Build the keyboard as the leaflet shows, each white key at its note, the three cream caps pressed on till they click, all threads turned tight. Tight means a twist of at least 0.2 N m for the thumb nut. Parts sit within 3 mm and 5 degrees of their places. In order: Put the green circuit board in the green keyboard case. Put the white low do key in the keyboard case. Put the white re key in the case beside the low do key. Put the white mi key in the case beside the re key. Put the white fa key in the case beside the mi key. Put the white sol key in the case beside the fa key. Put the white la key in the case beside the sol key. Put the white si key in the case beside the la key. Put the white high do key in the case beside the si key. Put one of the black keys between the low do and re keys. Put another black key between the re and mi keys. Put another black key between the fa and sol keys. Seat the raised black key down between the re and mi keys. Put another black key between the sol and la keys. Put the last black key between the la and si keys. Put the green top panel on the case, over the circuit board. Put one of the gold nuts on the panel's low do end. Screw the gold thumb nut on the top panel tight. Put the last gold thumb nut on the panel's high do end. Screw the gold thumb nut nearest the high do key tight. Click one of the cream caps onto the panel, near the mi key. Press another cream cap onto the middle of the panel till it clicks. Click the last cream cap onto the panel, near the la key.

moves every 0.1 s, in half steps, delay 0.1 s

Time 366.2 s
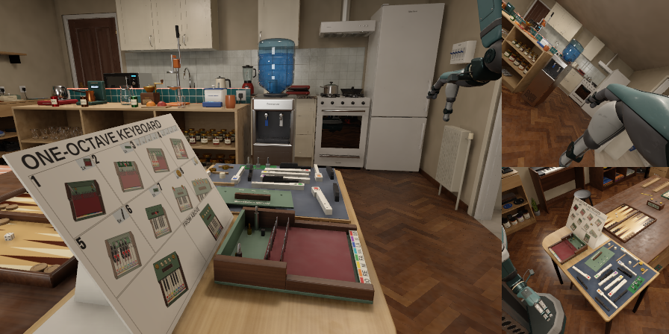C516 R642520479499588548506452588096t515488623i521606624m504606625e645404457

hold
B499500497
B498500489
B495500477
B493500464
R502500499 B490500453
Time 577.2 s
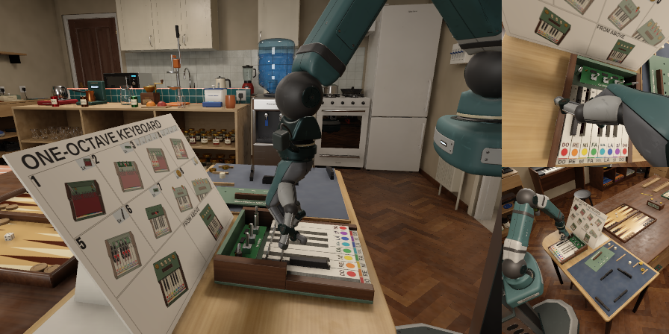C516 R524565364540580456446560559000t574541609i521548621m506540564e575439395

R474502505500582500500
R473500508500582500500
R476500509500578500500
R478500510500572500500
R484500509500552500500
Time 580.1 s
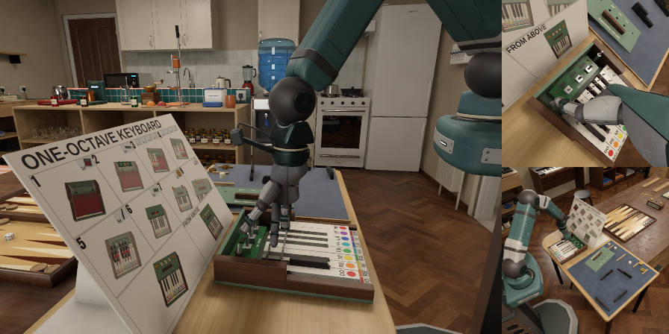C516 R513568365488580441515560578000t574541609i521552624m506540564e573442395

R498516501
R500508500
hold
hold
hold
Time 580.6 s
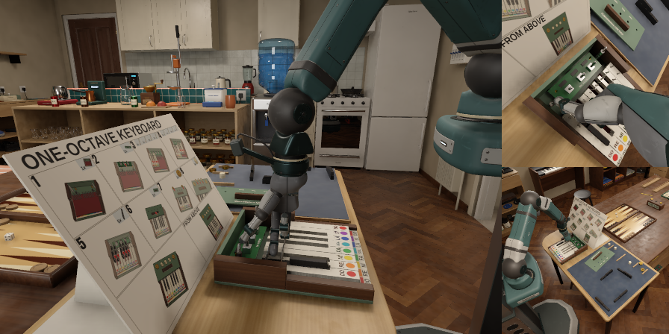C516 R513571365488580441515560578000t574541609i521552624m506540564e571444394

R500502500
R500504500
R500508500
R500510500
R498510501
R498508501
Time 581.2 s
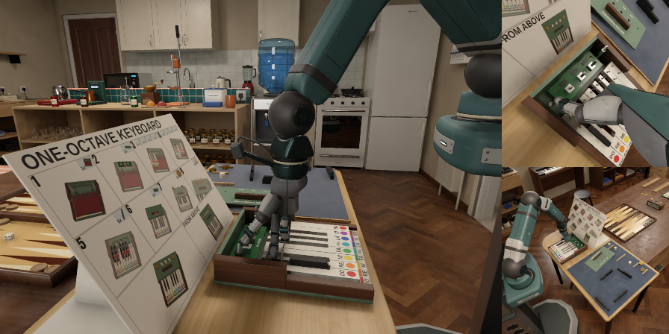C516 R513573365488580441516560578000t574541609i521552624m506540564e570445394

R501506502
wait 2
R500500500
hold
R500498500
R500494500
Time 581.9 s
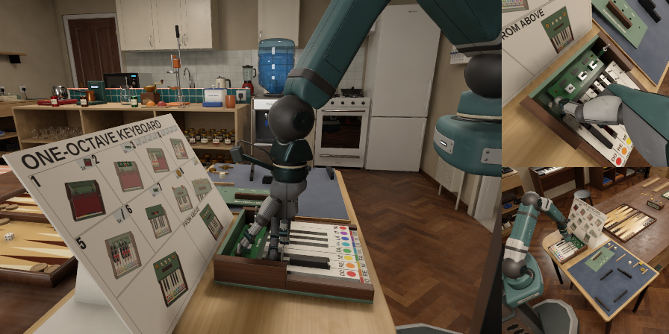C516 R513574365488580441515560578000t574541609i521552624m506540564e570446393

R500486500
R500474500
R502464499500498500500
R504460499500492500500
R508466498500476500500
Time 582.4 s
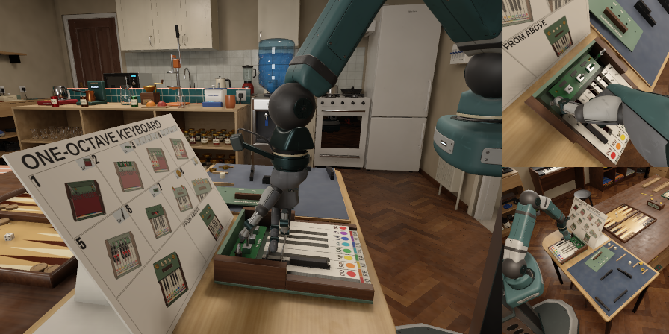C516 R513568365489580441515560578000t574541609i521552624m506540564e572443394

R513480494500456500500
R519492493500438500500
R523500491500428500500
R525504493500424500500
R526506497500420500500
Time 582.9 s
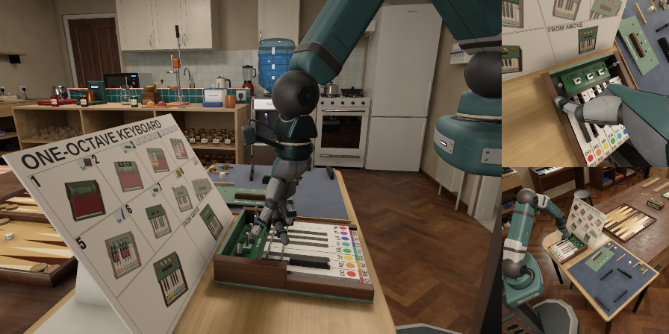C516 R518565363517580442476560576000t574541609i521552624m506540564e575440395

R527506500500420500500
R526506503500422500500
R526504503500424500500
R524504505500428500500
R518504505500440500500
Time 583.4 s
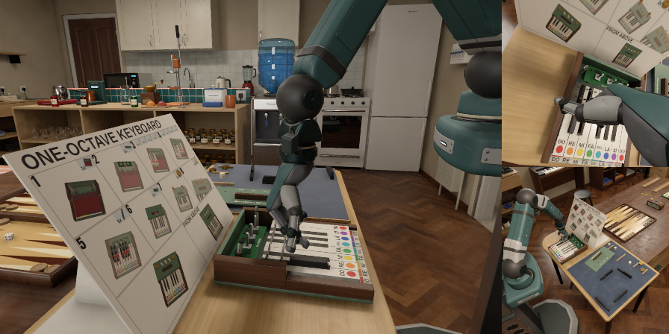C516 R527566365551580468432560543000t574541609i521552624m506540564e575440395

R512502505500460500500
R507500502500478500500
R502500501
R501500502500498500500
hold
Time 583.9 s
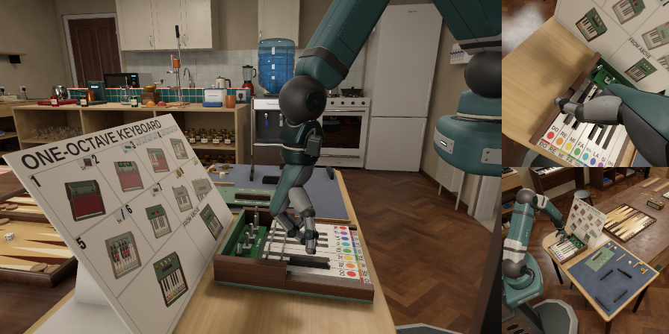C516 R529567366557580482424560524000t574541609i521552624m506540564e575440394

hold
hold
hold
hold
Ri500496497
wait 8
R500498506500506500500
R499494517500514500500
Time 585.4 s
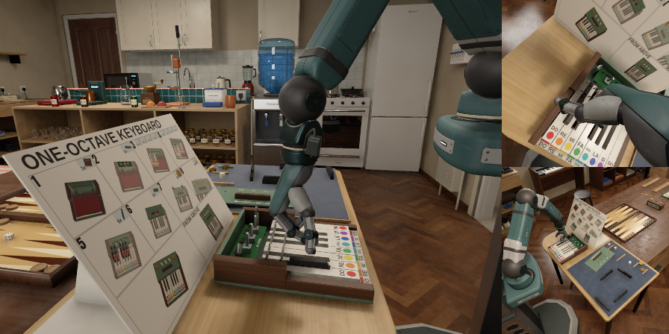C516 R529567366557580482424560524000t574541609i521548621m506540564e575440394

R498494538500534500500
R497494561500554500500
R494496581500570500500
R494498593500578500500
R493500598500580500500
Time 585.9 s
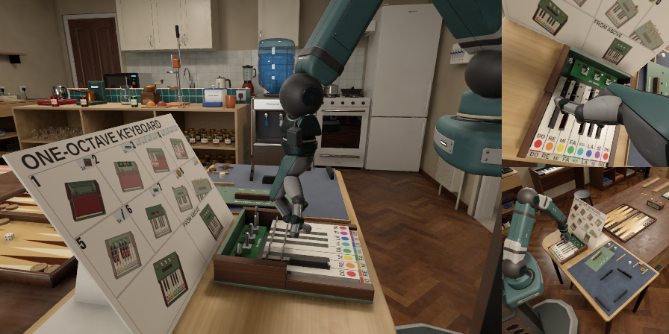C516 R528566377547580463437560550000t574540609i521548621m506540564e576436401

R494500602499580498500
R493500604500580500500
R493500606500580500500
R494500610500582500500
R494500610500582500500
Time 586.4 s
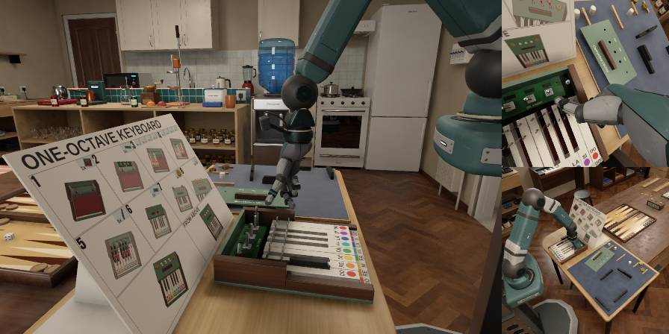C516 R525565403510580441486560579000t574540609i521548621m506540564e577433415

R492500610500582500500
R490502611500582500500
R487502608500580500500
R485502606500580500500
R482500605500582500500
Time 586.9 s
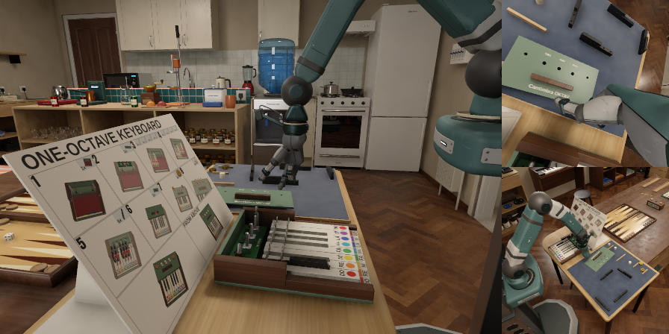C516 R521566432468580449543560567000t574540609i521548621m506540564e577433429

R485500606500582500500
R489500605500582500500
R491500605500582500500
R495500604500582500500
R497502599500578500500
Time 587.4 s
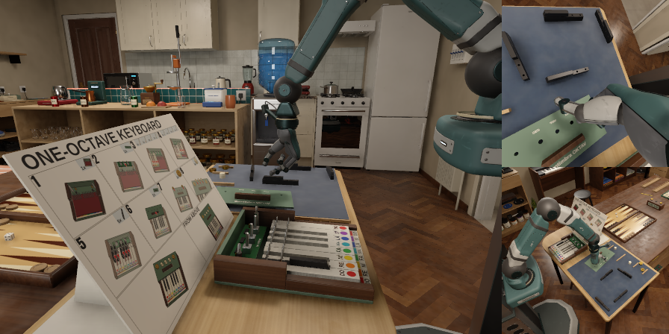C516 R516566461442580484577560521000t574540609i521548621m506540564e577437440

R499508582500564500500
R499514561500548500500
R499514534500528500500
R499510513501512502500
R501506502
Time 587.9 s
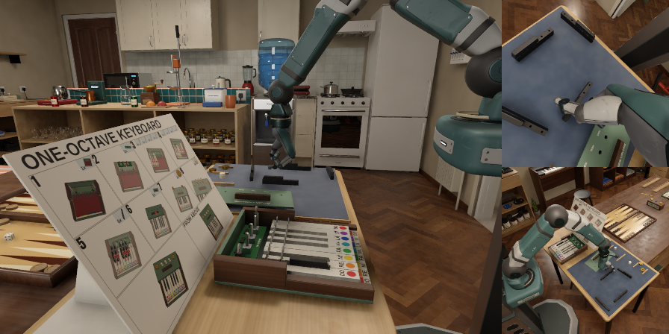C516 R516568481442580514578560480000t574540609i521548621m506540564e575442449

hold
hold
hold
Rt485518499i499498498
hold
Rt487516498i500498499
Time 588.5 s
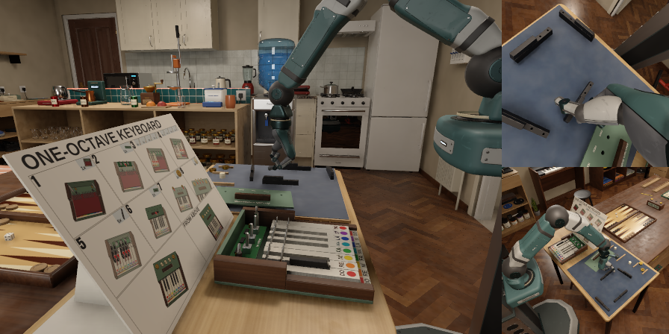C516 R516569481442580516577560480000t571544610i521547620m506540564e575442449

Rt494509496
hold
Rt498503498
hold
Rt499501500
hold
Rt499500500
Rt500501500
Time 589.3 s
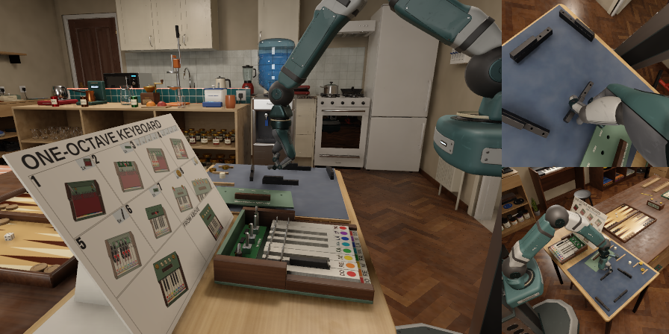C516 R516569481442580516577560480000t556563606i521545619m506540564e575442449

Rt501500500
R500502500t500498501
R500508500t500498501
R500518500t500498501
R500530500
R501536498
R502534499
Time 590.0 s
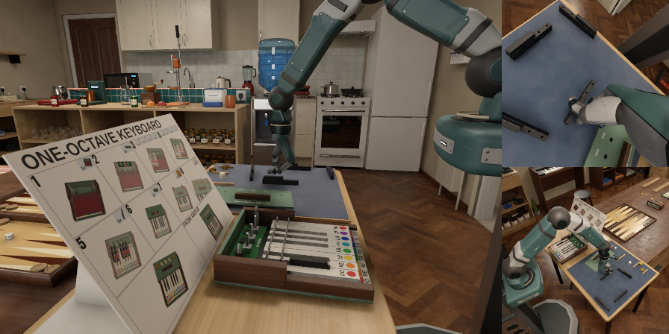C516 R516573481442580515577560480000t557561607i521545619m506540564e573445450

R500526500t500499500
R501514504
R501506504
hold
hold
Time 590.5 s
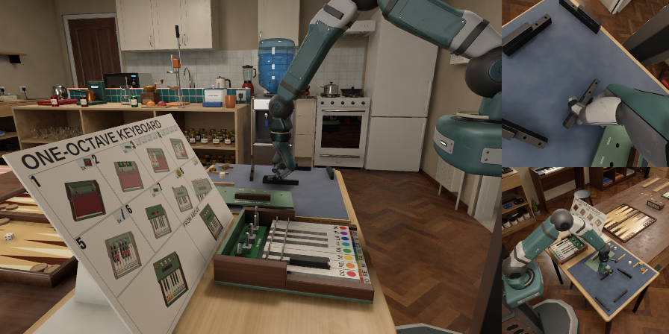C516 R516578481442580516577560480000t557560607i521545619m506540564e571448451

hold
Rt495502501
hold
Rt495502501
Rt496501501
Rt496501501
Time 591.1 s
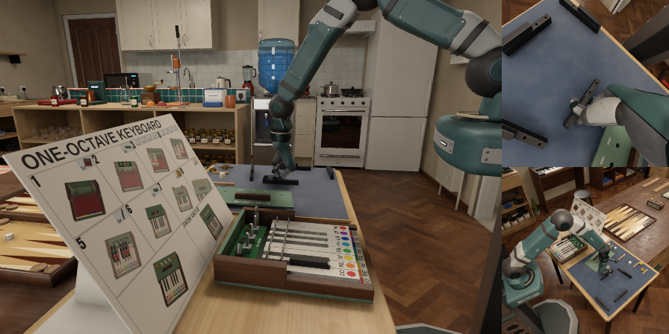C516 R516578481442580516577560480000t552561608i521545619m506540564e571448451

Rt496500501
Rt496499502
Rt496497502
Rt496497502
Rt496497502i500501501
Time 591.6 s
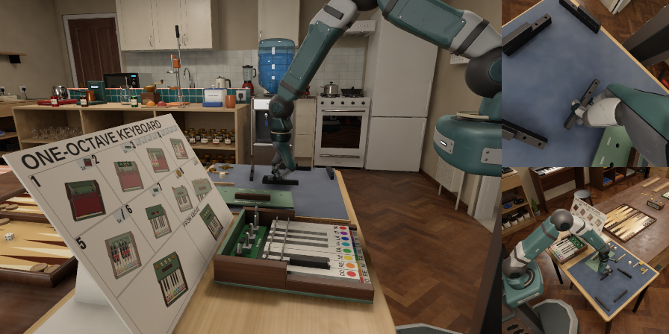C516 R516578481442580516577560480000t547561610i521545619m506540564e571448451

Rt496499502
Rt496500501i500502501
hold
R500496500
R500490500
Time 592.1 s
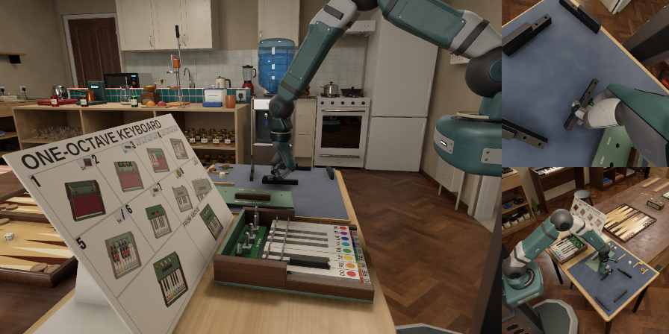C516 R516578481442580516577560480000t546560610i520545620m506540564e571448451

R500476500
R499462498500498500500
R500452492500492500500
R500452479499482498500
R499464452499460498500
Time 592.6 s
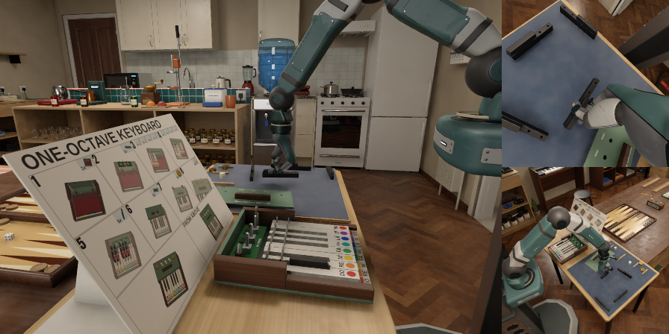C516 R516571481441580514577560482000t546560610i520546620m506540564e574443449

R500478427500440500500
R503488410500426500500
R507492402500420500500
R508494398500416500500
R512494397500416500500
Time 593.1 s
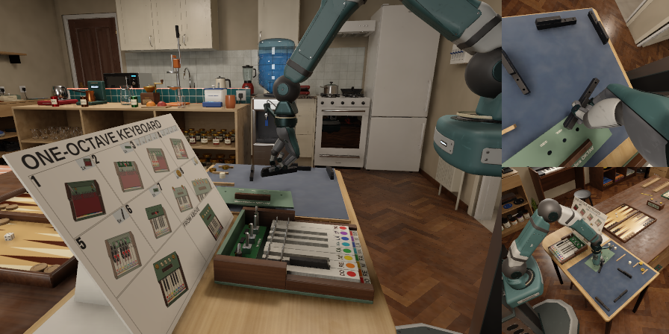C516 R517565461442580482576560524000t546560610i520546620m506540564e577436440

R514494398500416500500
R518494397499416498500
R516494397500416500500
R516494396500416500500
R511494393500416500500
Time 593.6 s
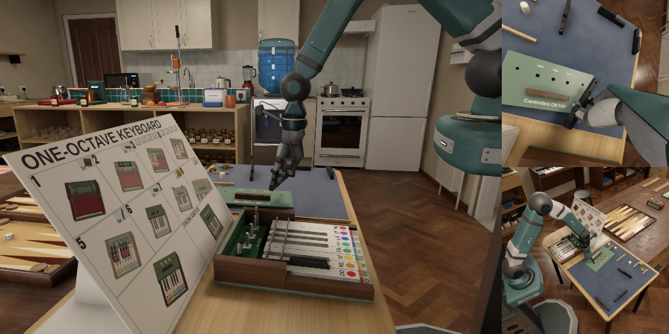C516 R522564432471580448539560570000t546560610i520546620m506540564e579432429

R508494391500416500500
R506494390500416500500
R506494392500416500500
R507494396500416500500
R509494400500416500500
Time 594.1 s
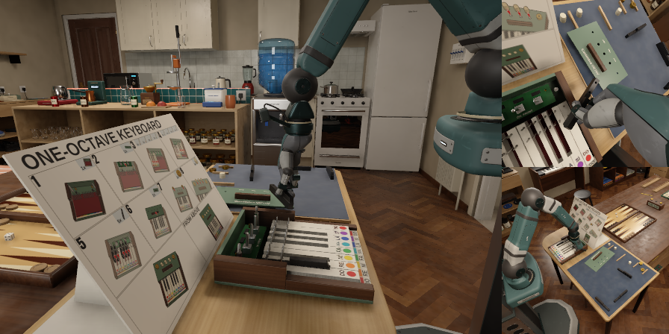C516 R526562404515580442480560577000t546560610i520546620m506540564e579431416

R507494400500416500500
R508496404500416500500
R506498413500420500500
R505502424500430500500
R501512446500450500500
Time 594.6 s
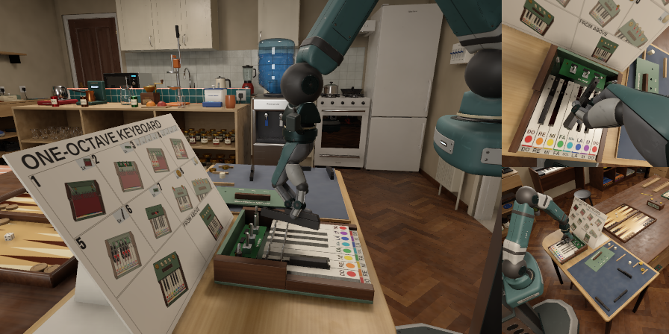C516 R529561379551580468433560543000t546560610i520546620m506540564e578434403

R501524468500470500500
R501524487
R499516498
R498508501500500500500
hold
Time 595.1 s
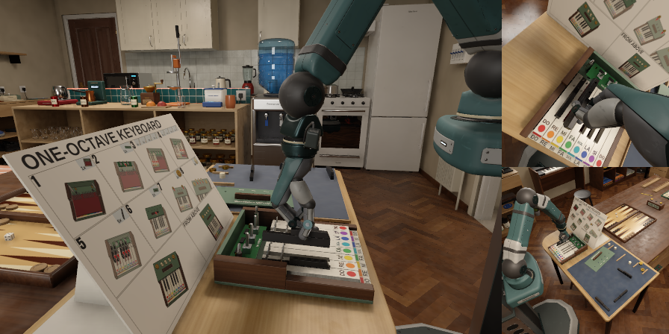C516 R530565372558580482424561524000t546560610i520546620m506540564e576438397

hold
hold
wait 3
R504504499499502502500
R506510498497504505500
R503516497497504505500
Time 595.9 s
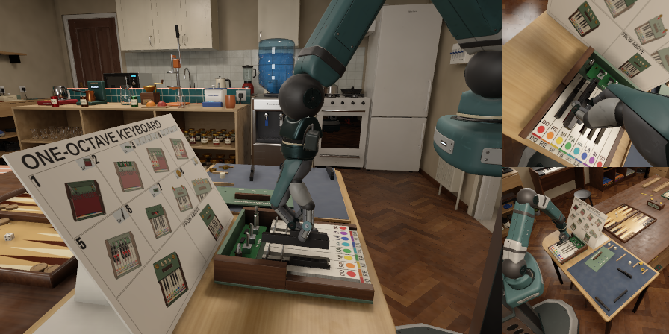C516 R530566372557580482424560524000t546560610i520546620m506540564e575438397

R501518498
R502520499499502502500
R502518501499504502500
R502516501500506500500
R501516502
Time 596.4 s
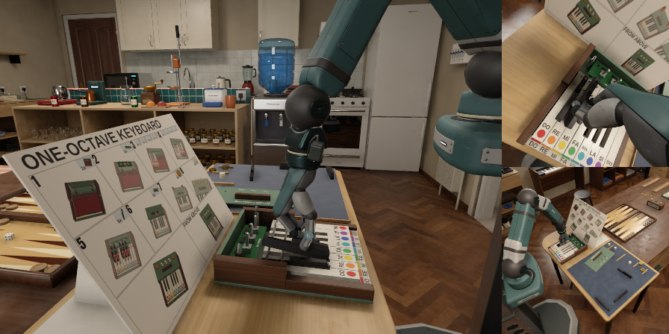C516 R531571371554581479423558526000t546559610i521546620m506540564e574440397

R501518502500504500500
R501518502t498502499
Ri500503501
hold
hold
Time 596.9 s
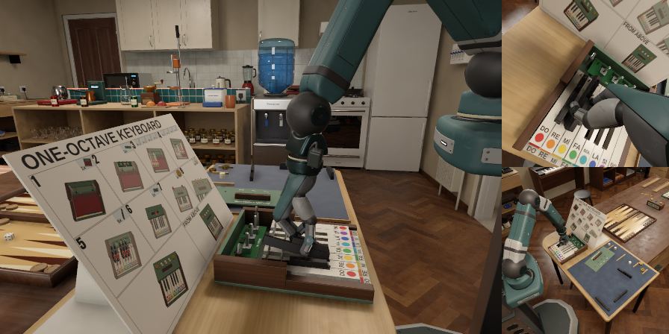C516 R531573372553582477423558528000t547557611i520543618m506540564e573441396

Rt503493503i500500501
Rt504493503
Rt504493503
Rt502493503i500500499
Rt502493503
